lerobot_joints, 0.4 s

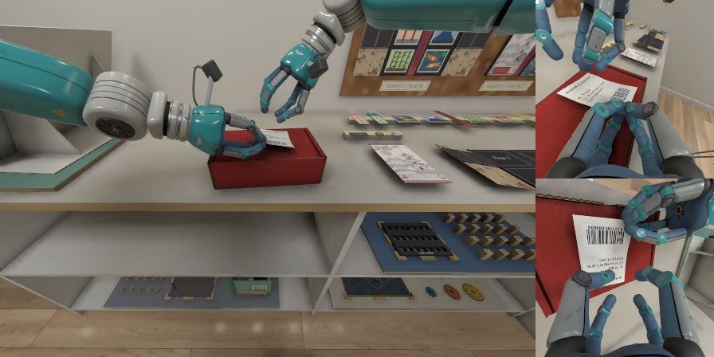R joints 73 23 -56 57 97 -72 -10, 567 -12 932, -4 57 -82, 66 63 40, 40, tips 0 -27 123, 27 0 123, 0 27 123, -27 0 123. L joints 67 47 -90 99 -139 -3 -1, 483 16 899, 29 -88 -38, -42 -47 78, 0, tips 0 6 122, 7 0 123, 0 -6 122, -7 0 123. Torso joints 451. Base. Head 0 38. Camera 163 0 1056, 79 0 -62, 0 -100 0
{"right_j1.pos": 72.8, "right_j2.pos": 23.3, "right_j3.pos": -55.8, "right_j4.pos": 56.7, "right_j5.pos": 97.1, "right_j6.pos": -71.7, "right_j7.pos": -10.3, "right_grip.pos": 32, "right_thumb_x.pos": 0.0, "right_thumb_y.pos": -26.7, "right_thumb_z.pos": 123.0, "right_index_x.pos": 27.2, "right_index_y.pos": 0.0, "right_index_z.pos": 123.3, "right_middle_x.pos": 0.0, "right_middle_y.pos": 26.8, "right_middle_z.pos": 123.3, "right_ring_x.pos": -26.8, "right_ring_y.pos": 0.0, "right_ring_z.pos": 123.3, "left_j1.pos": 67.5, "left_j2.pos": 47.1, "left_j3.pos": -90.5, "left_j4.pos": 99.3, "left_j5.pos": -139.2, "left_j6.pos": -3.3, "left_j7.pos": -1.4, "left_grip.pos": 0, "left_thumb_x.pos": 0.0, "left_thumb_y.pos": 5.6, "left_thumb_z.pos": 122.2, "left_index_x.pos": 6.5, "left_index_y.pos": 0.0, "left_index_z.pos": 122.7, "left_middle_x.pos": 0.0, "left_middle_y.pos": -6.5, "left_middle_z.pos": 122.5, "left_ring_x.pos": -7.0, "left_ring_y.pos": 0.0, "left_ring_z.pos": 122.5, "t1.pos": 450.9, "forward.pos": 0.0, "left.pos": 0.0, "turn_left.pos": 0.0, "pan.pos": -0.1, "tilt.pos": 38.0}

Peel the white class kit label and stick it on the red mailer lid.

{"right_j1.pos": 72.9, "right_j2.pos": 21.6, "right_j3.pos": -58.6, "right_j4.pos": 55.4, "right_j5.pos": 98.0, "right_j6.pos": -69.0, "right_j7.pos": -10.4, "right_grip.pos": 32, "right_thumb_x.pos": 0.0, "right_thumb_y.pos": -26.7, "right_thumb_z.pos": 123.0, "right_index_x.pos": 28.0, "right_index_y.pos": 0.0, "right_index_z.pos": 123.5, "right_middle_x.pos": 0.0, "right_middle_y.pos": 26.7, "right_middle_z.pos": 123.3, "right_ring_x.pos": -26.7, "right_ring_y.pos": 0.0, "right_ring_z.pos": 123.3, "left_j1.pos": 67.1, "left_j2.pos": 46.9, "left_j3.pos": -90.5, "left_j4.pos": 98.9, "left_j5.pos": -139.3, "left_j6.pos": -3.6, "left_j7.pos": -1.7, "left_grip.pos": 0, "left_thumb_x.pos": 0.0, "left_thumb_y.pos": -4.3, "left_thumb_z.pos": 116.1, "left_index_x.pos": -9.5, "left_index_y.pos": 0.0, "left_index_z.pos": 112.7, "left_middle_x.pos": 4.0, "left_middle_y.pos": 9.6, "left_middle_z.pos": 112.4, "left_ring_x.pos": 7.1, "left_ring_y.pos": -4.0, "left_ring_z.pos": 114.4, "t1.pos": 451.6, "forward.pos": 0.0, "left.pos": 0.0, "turn_left.pos": 0.0, "pan.pos": -0.1, "tilt.pos": 38.0}
